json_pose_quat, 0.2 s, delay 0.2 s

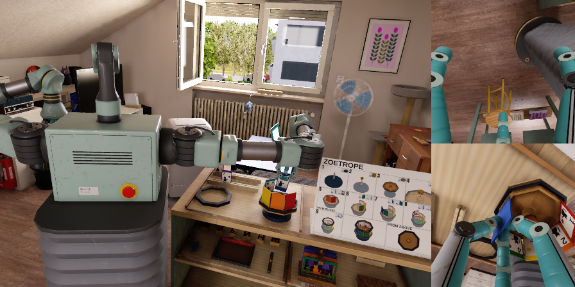R 304 -633 1034, 6 12 -99, -92 40 0, 0, tips 0 -9 146, 6 5 145, -6 4 146. L 356 279 1162, 0 0 -100, 0 -100 0, 142, tips 0 82 147, 71 -41 147, -71 -41 147. Base. Camera -808 -203 1588, 93 -11 -34, -10 -99 6
{"right": {"position": [0.304, -0.633, 1.034], "rotation": [0.056, -0.547, 0.835, 0.035], "gripper": 0.000, "thumb": [0.000, -0.009, 0.146], "index": [0.006, 0.005, 0.145], "middle": [-0.006, 0.004, 0.146]}, "left": {"position": [0.356, 0.279, 1.162], "rotation": [0.000, -1.000, 0.000, 0.001], "gripper": 0.142, "thumb": [0.000, 0.082, 0.147], "index": [0.071, -0.041, 0.147], "middle": [-0.071, -0.041, 0.147]}, "base": [0.000, 0.000, 0.000]}

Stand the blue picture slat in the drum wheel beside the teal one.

{"right": {"position": [0.303, -0.635, 1.020], "rotation": [0.059, -0.554, 0.830, 0.025], "thumb": [0.000, 0.004, 0.140], "index": [-0.007, -0.004, 0.137], "middle": [0.007, -0.006, 0.137]}, "left": {"position": [0.355, 0.280, 1.162]}}
